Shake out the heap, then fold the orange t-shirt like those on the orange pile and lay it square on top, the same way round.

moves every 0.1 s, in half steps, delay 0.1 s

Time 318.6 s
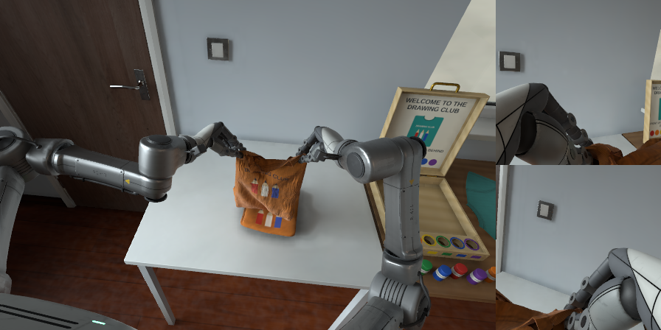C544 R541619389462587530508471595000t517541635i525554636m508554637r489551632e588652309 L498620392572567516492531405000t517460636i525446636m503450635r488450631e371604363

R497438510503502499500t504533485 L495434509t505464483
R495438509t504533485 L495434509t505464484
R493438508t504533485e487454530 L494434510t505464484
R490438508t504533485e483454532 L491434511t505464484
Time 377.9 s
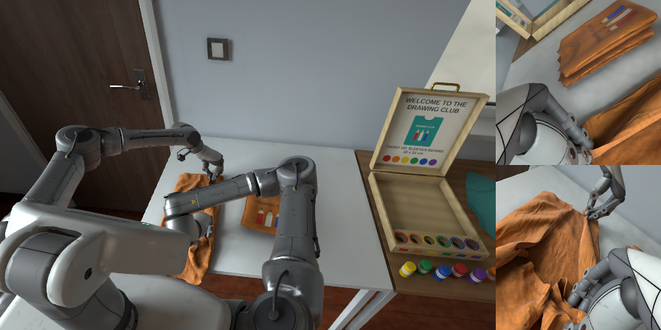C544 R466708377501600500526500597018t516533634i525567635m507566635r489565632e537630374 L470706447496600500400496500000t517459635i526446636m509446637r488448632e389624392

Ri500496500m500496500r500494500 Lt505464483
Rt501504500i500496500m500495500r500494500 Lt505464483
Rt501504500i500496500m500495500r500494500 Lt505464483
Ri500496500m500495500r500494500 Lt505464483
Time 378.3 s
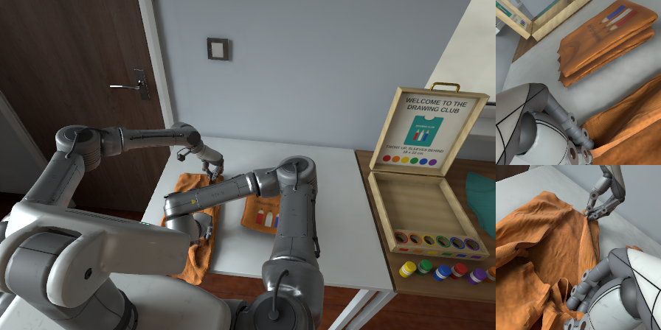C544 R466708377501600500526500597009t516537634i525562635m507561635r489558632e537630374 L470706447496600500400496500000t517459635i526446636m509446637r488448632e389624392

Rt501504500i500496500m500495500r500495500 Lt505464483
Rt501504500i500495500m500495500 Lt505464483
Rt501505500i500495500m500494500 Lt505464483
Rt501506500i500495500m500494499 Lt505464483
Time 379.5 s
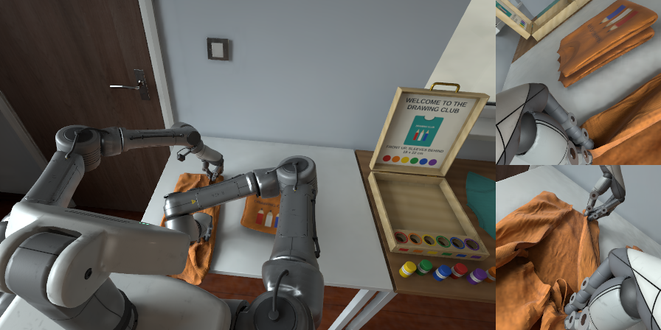C544 R466708377501600500526500597000t517542635i525555636m504552635r489551632e537630374 L470706447496600500400496500000t517459635i526446636m509446637r488448632e389624392

Rt504533485i495480491 Lt505464483
Rt504534484 Lt505464483
Rt504534484 Lt505464483
R502498501t504533484 Lt505464483
Rt504533484 Lt505464483
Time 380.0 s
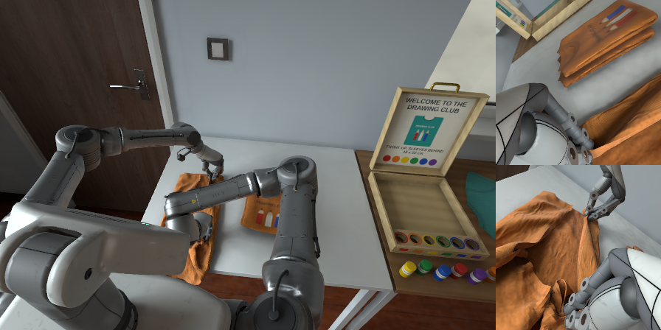C544 R466708378501600500526500597000t517542635i525555636m504552635r489551632e537630374 L470706447496600500400496500000t517459635i526446636m509446637r488448632e389624392

Rt504533484 Lt505464483
R500498500t504533484 Lt505464483
Rt504533484 Lt505464483
Rt504533484 Lt505464483
R501500498t504533484 Lt505464483
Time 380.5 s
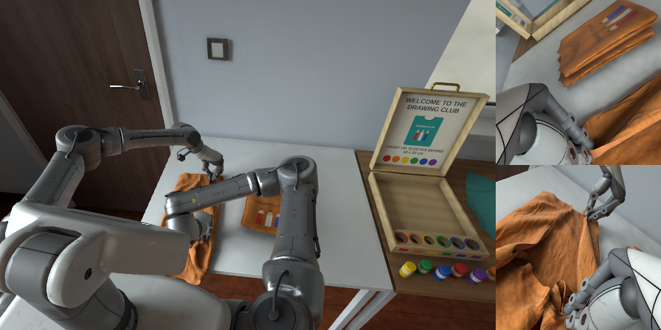C544 R466708378501600500526500597000t517542635i525555636m504552635r489551632e538630374 L470706447496600500400496500000t517459635i526446636m509446637r488448632e389624392

Rt504533484 Lt505464483
Rt504533484 Lt505464483
Rt504533484 Lt505464483
Rt504533484 Lt505464483
Rt504533484 Lt505464483
R501498498t504533484 Lt505464483
R501494498t504533484 Lt505464483
R499488497t504533484 Lt505464483
R498482496t504533484 Lt505464483
R496476495t504533484 Lt505464483
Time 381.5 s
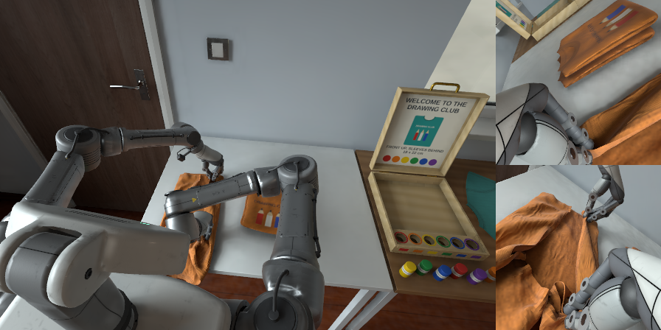C544 R466707378501600500526500597000t517542635i525555636m504552635r489551632e538629374 L470706447496600500400496500000t517459635i526446636m509446637r488448632e389624392

R492472493499498502500t504533484 Lt505464483
R488470493499496502500t504533484 Lt505464483
R483472493500492500500t504533484 Lt505464483
R479478492500488500500t504533484 Lt505464483
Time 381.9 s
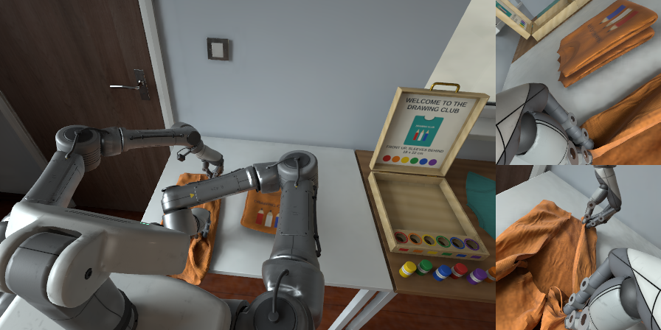C544 R463701377500600500523500597000t517542635i525555636m504552635r489551632e536625375 L470706447496600500400496500000t517459635i526446636m509446637r488448632e389624392

R478484494500488500500t504533484 Lt505464483
R477488496500488500500t504533484 Lt505464483
R477492496500486500500t504533484 Lt505464483
R477496496500486500500t504533484 Lt505464483
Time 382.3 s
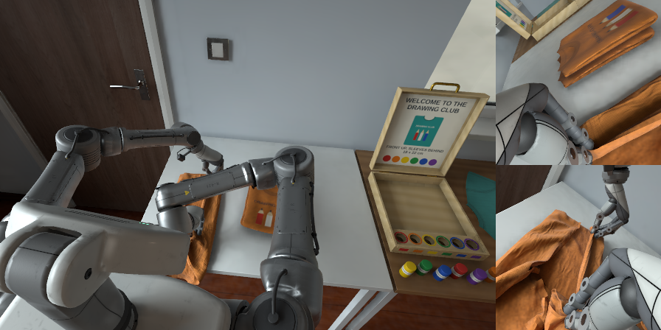C544 R458698376500600500514500599000t517543635i525555636m504552635r489551632e533623376 L470706447496600500400496500000t517459635i526446636m509446637r488448632e389624392

R478500494500486500500t504533484 Lt505464483
R480500495501488503500t504533484 Lt505464483
R481502496501488503500t504533484 Lt505464483
R483502497500490500500t504533484e497508501 Lt505464483
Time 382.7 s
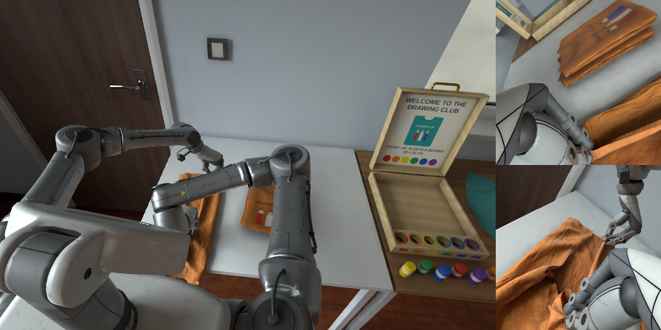C544 R454699376500600500506500600000t517543635i525555636m504552635r489551632e532622376 L470706447496600500400496500000t517459635i526446636m509446637r488448632e389624392

R486502496500492500500t504533484 Lt505464483
R490502497500494500500t504533484 Lt505464483
R495500497t504533484 Lt505464483
Rt504533484 Lt505464483
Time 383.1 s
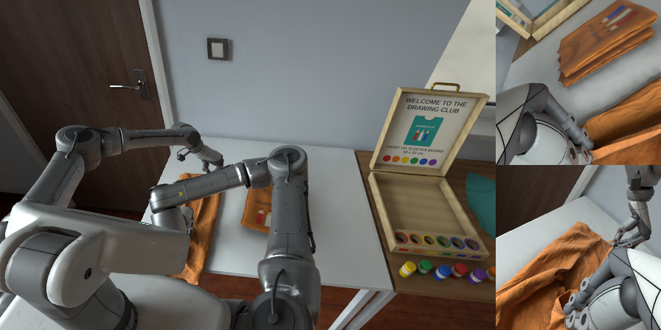C544 R452699376500600500500500600000t517543635i525555636m504552635r489551632e530623376 L470706447496600500400496500000t517459635i526446636m509446637r488448632e389625392

Rt504533484 Lt505464483
Rt504533484 Lt505464483
Rt504533484 Lt505464483
Rt504533484 Lt505464483
Rt504533484 Lt505464483
Rt504533484 Lt505464483
Rt504533484 Lt505464483
Rt504533484 Lt505464483
Rt504533484 Lt505464483
Rt504533484 Lt505464483
Rt504533484 Lt505464483
Rt504533484 Lt505464483
Rt504533484 Lt505464483
Rt504533484 Lt505464483
Rt504533484 Lt505464483
Rt504533484 Lt505464483
Rt504533484 Lt505464483
Rt504533484 Lt505464483
Rt504533484 Lt505464483
Rt504533484 Lt505464483
Rt504533484 Lt505464483
Rt504533484 Lt505464483
Rt504533484 Lt505464483
Rt504533484 Lt505464483
Rt504533484 Lt505464483
Rt504533484 Lt505464483
Rt504533484 Lt505464483
Rt504533484 Lt505464483
Rt504533484 Lt505464483
Rt504533484 Lt505464483
Rt504533484 Lt505464483
Rt504533484 Lt505464483
Rt504533484 Lt505464483
Rt504533484 Lt505464483
Rt504533484 Lt505464483
Rt504533484 Lt505464483
Rt504533484 Lt505464483
Rt504533484 Lt505464483
Rt504533484 Lt505464483
Rt504533484 Lt505464483
Rt504533484 Lt505464483
Rt504533484 Lt505464483
Rt504533484 Lt505464483
Rt504533484 Lt505464483
Rt504533484 Lt505464483
Rt504533484 Lt505464483
Rt504533484 Lt505464483
Rt504533484 Lt505464483
Rt504533484 Lt505464483
Rt504533484 Lt505464483
Rt504533484 Lt505464483
Rt504533484 Lt505464483
R497504501500498500500t504533484 L499500497t505464483
R488514505502494501500t504533484 L499502497t505464483
R481522505502492501500t504533484 L497506498t505464483
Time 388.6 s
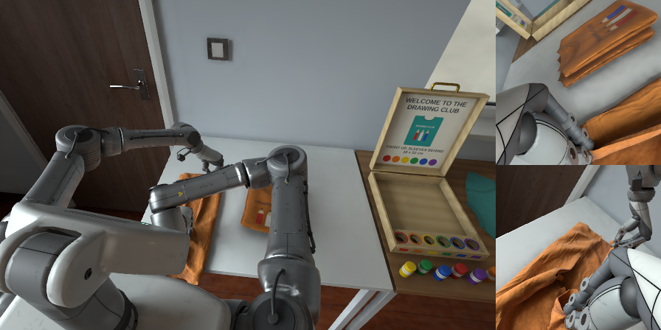C544 R451700376500600500499500600000t517543635i525555636m504552635r489551632e529624376 L470707447496600500400496500000t517459635i526446636m509446637r488448632e389625392

R478526506502492501500t504533484 L497506498t505464483
R481520505t504533484 L498506496t505464483
R492510502500498500500t504533484 Lt505464483
Rt504533484 Lt505464483
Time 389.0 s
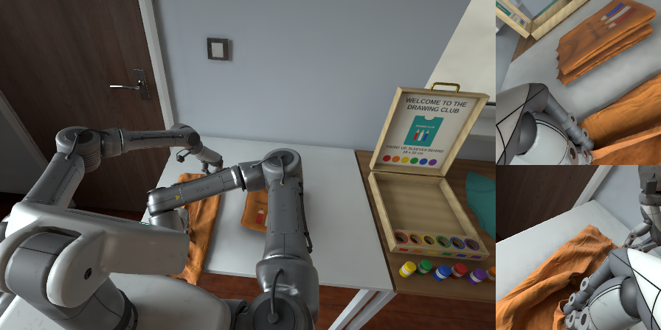C544 R447705378500600500495500600000t517543635i525555636m504552635r489551632e527626376 L469708447497600500400497500000t517459635i526446636m509446637r488448632e389626392

Rt504533484 Lt505464483
Rt504533484 Lt505464483
Rt504533484 Lt505464483
Rt504533485 Lt505465484
R500500500t502524489i497489495m502495496r500504500 L498498499t503474489i496512495m497506496r500495500
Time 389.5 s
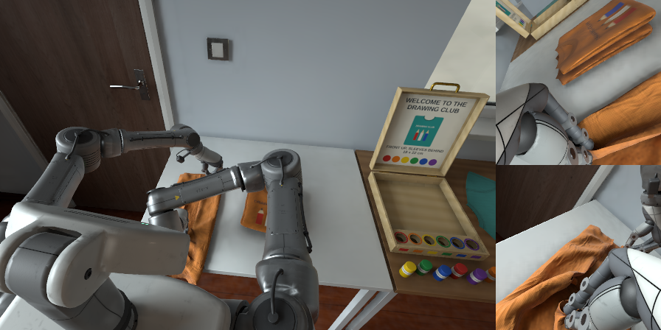C544 R447705378500600500495500600000t517543635i525555636m504552635r489551632e527626376 L469708447496600500400496500000t517459635i526446636m509446637r488448632e389626392

R498502503t500503497i499506500m502509500r500512501 L496498500t500495496i499496499m498494498r500490500
R497502505t498487500i500516500m501518501r500517500 L491498499t498512499i500484500m499485498r500480500
R496500507t497483500i500517499m501521501r500518500 L489498498t497516499i499482500m499482499r500485500
R497500510t497482501i500515499m501515500r500511499 L488498497t497517500i499483499m499486500r500492499
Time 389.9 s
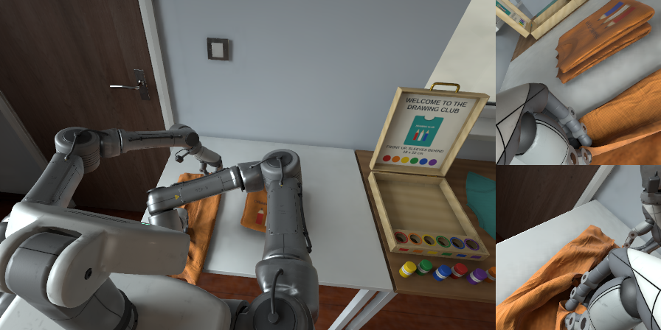C544 R446706379500600500495500600018t516534634i525568636m506568636r489568632e526627376 L468708448496600500400496500017t516466634i526433636m507433635r488431632e387626391

R497500512t499492500i499506499m501507499r500507500 L488496497t499507500i499493499r500494500
R498502515t500498500m500501500 L484496500i500498500
R497500517t500501500i500499500 L481498501t500499501
R494500518m500499500 L479498500
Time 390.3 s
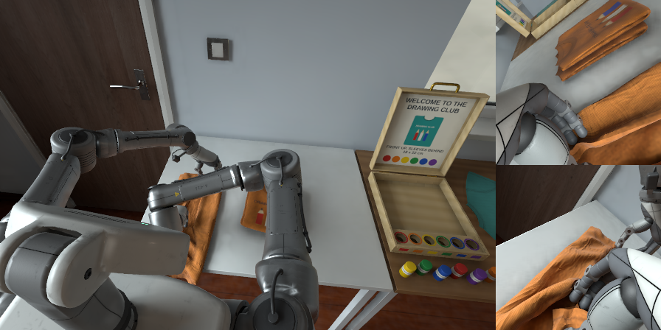C544 R446706383500600500495500600032t515527634i524574635m506574636r489574632e527627376 L464708448497600500400497500031t515473634i525426635m506426635r488426632e385626391

R494498522 L479498500t500499500
R493496524 L477496500
R496494526 L475494499497500501500
R497490524 L473488498e490494497
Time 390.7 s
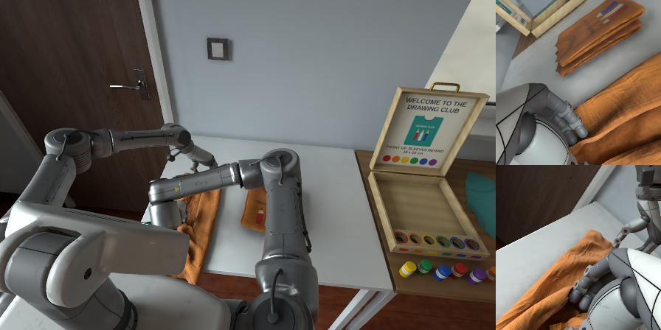C544 R444706387500600500495500600031t515527634i525574635m507574635r489575632e526626376 L460708449496600500400496500030t515472634i525426636m506426635r488425632e382626390

R501484526 L473484498500500500500
R506474525e519492499 L474474501
R514468524e526488499 L475468499
R523460525 L477458500
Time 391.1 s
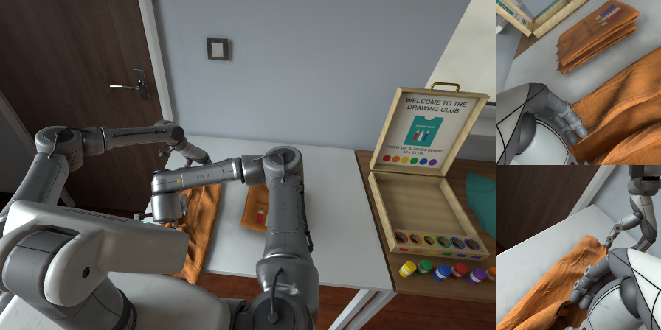C544 R445702393500600500495500600030t515527634i525574635m507574635r489575632e528624376 L454705449497600500400497500030t515472634i525426636m506426635r488425632e378624390

R528456523 L478454498
R522470513 L485470498
hold
L501498498
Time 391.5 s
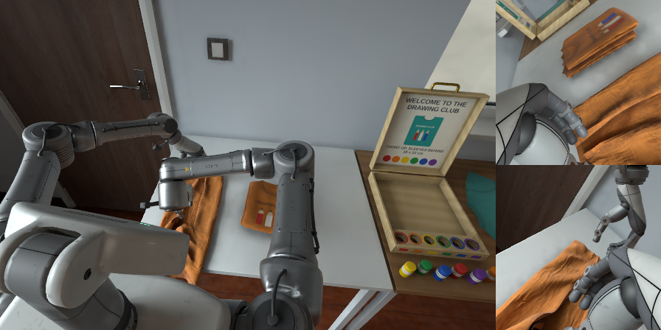C544 R449696397500600500495500600030t515527634i525574635m507574635r489575632e533619376 L450698449497600500400497500030t515472634i525426636m506426635r488425632e373620388

hold
hold
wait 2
L503498495
hold
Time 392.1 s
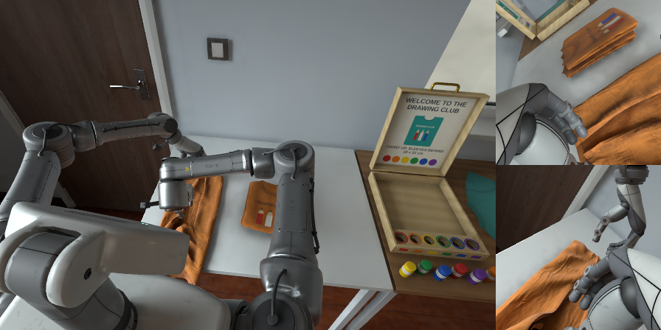C544 R449696397500600500495500600030t515527634i525574635m507574635r489575632e534619376 L450698449497600500400497500030t515472634i525426636m506426635r488425632e373620388

hold
hold
R507494500 L498494499500496500500
R517490503 L496490500500490500500
R525484508499498502500 L491486499500484500500e494482499
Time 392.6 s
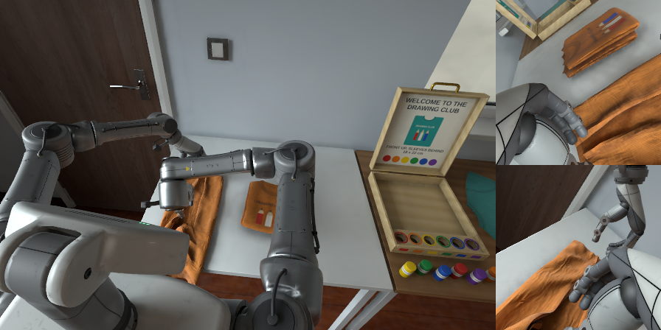C544 R450695397500600500495500600030t515527634i525574635m507574635r489575632e535618375 L450697449497600499400497497030t515472634i525426636m506426635r488425632e372619388

R533482510497498501500 L488484497500480500500
R538480515497496501500 L485480498500476500500
R542480520 L482480499499472502500
R542478523498498499500 L481478501501470503500
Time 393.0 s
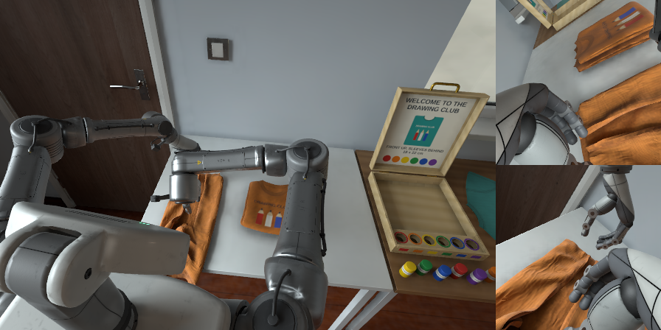C544 R456692400499600499493501600030t515527634i525574635m507574635r489575632e541616374 L447694449497600499402496483030t515472634i525426636m506426635r488425632e369614387

R543480525498498499500 L482480499502470501500
R538482527497496501500 L485482498500470500500
R535486527497496501500 L487486499500470500500e499464495
R533488531 L488488500499470502500e506458494
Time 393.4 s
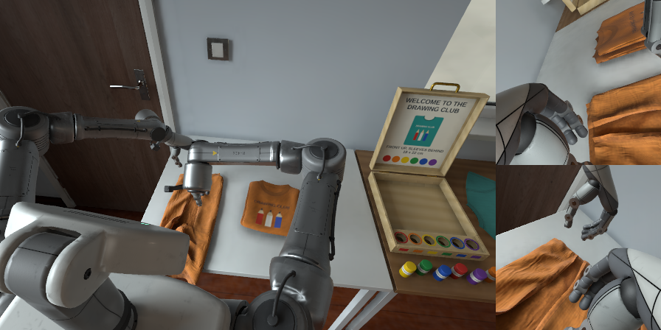C544 R464688406500600497491503600030t515527634i525574635m507574635r489575632e550613371 L443691450496600498408496462030t515472634i525426636m506426635r488425632e365607385

R529490533498498499500 L488488500499470502500e508462495
R525492533498496499500 L491490499501470503500
R521492535497496501500 L494492499502470501500
R515494537497498501500 L497494498500472500500
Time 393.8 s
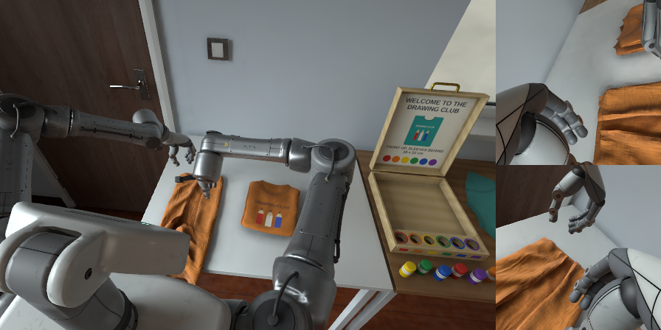C544 R470687414500600495488505599030t515527634i525574635m507574635r489575632e555611369 L441689450496600497419495441030t515472634i525426636m506426635r488425632e366596383

R513498540497498501500 L497498498497470501500
R511500541497498501500 L498500499497470501500
R511502544497498501500 L500498500497470501500
R509502547497500501500 L498500499495470501500
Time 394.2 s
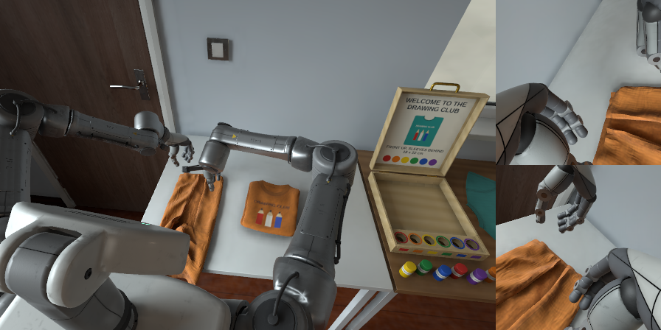C544 R473686421500600492487508599030t515527634i525574635m507574635r489575632e555612369 L440689451496600495432493427030t515472634i525426636m506426635r488425632e367594382

R510504550497500501500 L498500499495470501500
R511504553496498502500 L498502499497470501500e510506506
R511506555496498502500 L499502497497470501500
R509508556497498501500 L501502498496470502500
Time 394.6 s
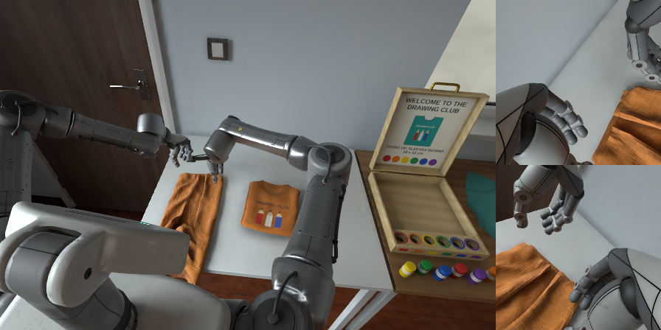C544 R475688434499599489486511598030t515527634i525574635m507574635r489575632e553616370 L440689451497599490451490413030t515472634i525426636m506426635r488425632e367595383

R508510558497498501500 L500504500495472501500
R507510555 L498506499496474500500
R507510548499500502500 L498506499497478501500
R505508535 L501504498499482502500
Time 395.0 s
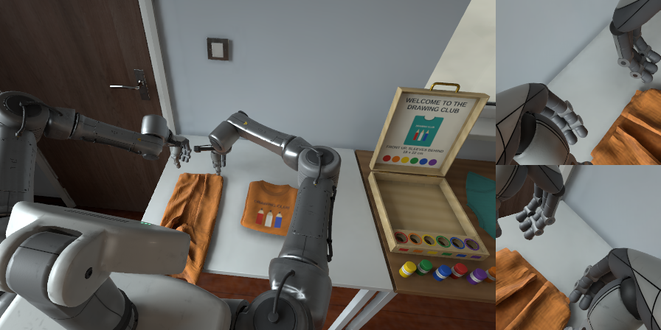C544 R476690445499599486485514598030t515527634i525574635m507574635r489575632e547620372 L440691451499599487469487406030t515472634i525426636m506426635r488425632e369597384

R505506524500500500500 L501502498499488502500
R501502510
L501498498500498500500
R501498498502500501500
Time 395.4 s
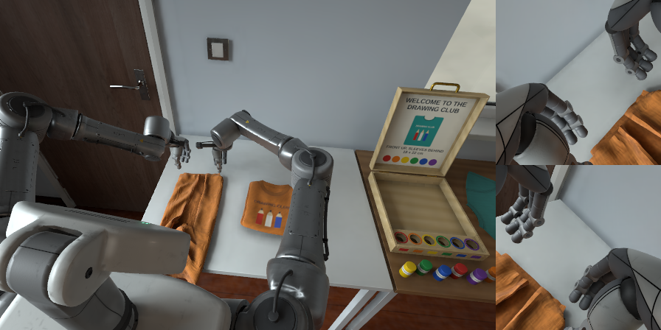C544 R477691449499599486484514598030t515527634i525574635m507574635r489575632e545622373 L440691451499599486474486404030t515472634i525426636m506426635r488425632e369597384

hold
Rt500498500i500502500m500503500r500502500 L502500497t500502500i500498500m500498500r500498500
R501506498t499497500i500504500m500504500r500503500 L501506498t499504500i500497500m500497500r500497500
R499514502503500499500m500503500 L501516498502500501500
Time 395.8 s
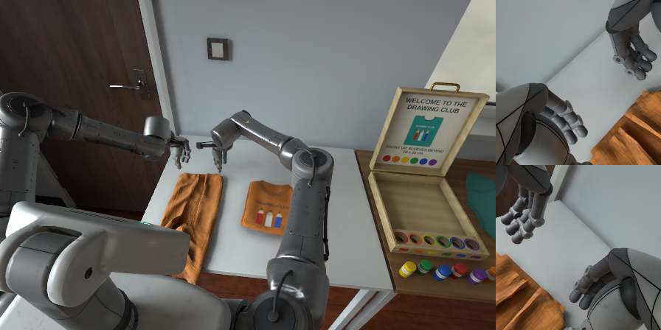C544 R477691449499599486484514598032t515526634i525575635m507575635r489576632e545622373 L440692451499599486474486404032t515473634i525425636m506425635r488424632e369597384

R500528504504498500500 L502528501504498500500t500502500
R499538506504498500500 L502538504e510534511
R499544506504498500500 L502542504505498499500e512536512
R499542506507498500500 L504542505
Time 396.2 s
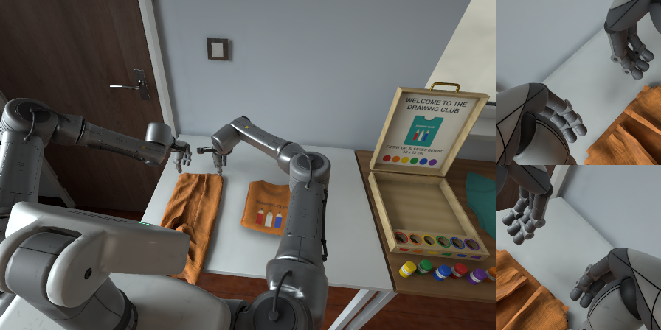C544 R476698451499599488483512598037t514524634i525578635m507577635r489577632e544625373 L440698452499599488475488404037t514476634i525423636m506423635r488422632e370602385

R499542506 L503544502505498499500
R499540506506498501500 L503542502507498500500
R498532503504498500500 L502534501
R501522503 L502522501
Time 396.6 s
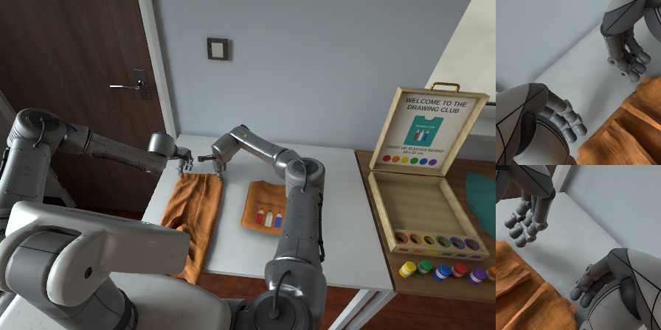C544 R476707453499600492482508598037t514524634i525578635m507577635r489578632e542631373 L441707453500600492476492403037t514476634i525423636m506423635r488422632e371609387

R500510500503500499500 L503510499
L501502498
L501498498502500501500
hold
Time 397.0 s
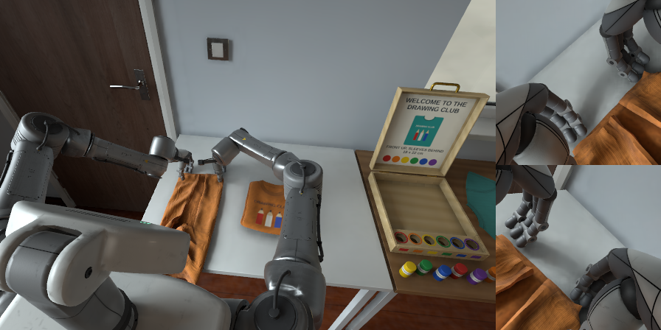C544 R476710453500600493482507598037t514524634i525578635m507577635r489578632e541632373 L441710454500600492476493403037t514476634i525423636m506423635r488422632e371613387

hold
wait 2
L499496497
L498496499
hold
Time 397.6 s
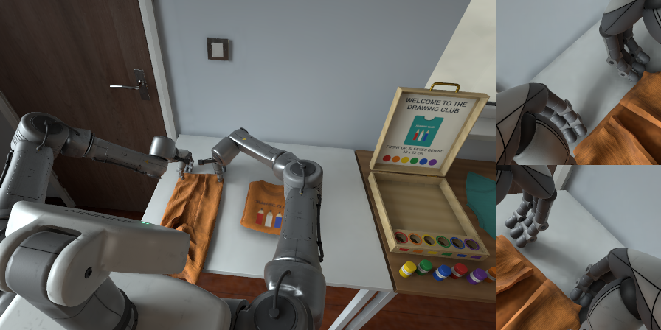C544 R476710453500600493482507598037t514524634i525578635m507577635r489578632e541632373 L441709454499600493476493403037t514476634i525423636m506423635r488422632e371613387

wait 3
R501500498 L501500498
R501502498 L501502498
R500504496 L502504497
R500502496 L500504496
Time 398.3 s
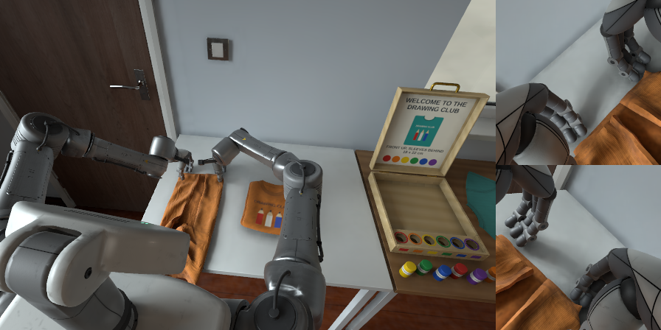C544 R476710453500600493482507598037t514524634i525578635m507577635r489578632e541633373 L441710454499600493476493403037t514476634i525423636m506423635r488422632e371613387

R502502497 L499504497
hold
L501504498
hold
